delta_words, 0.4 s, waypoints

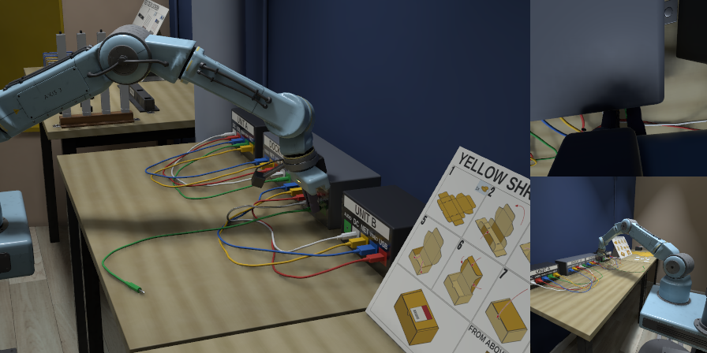R 97 559 1483, 25 96 9, 34 0 -94, 8. Base. Camera 608, 0 32 95, 100 0 0

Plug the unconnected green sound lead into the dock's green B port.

R right 8 down 1 away 3 ccw 1 close 8 B500499500
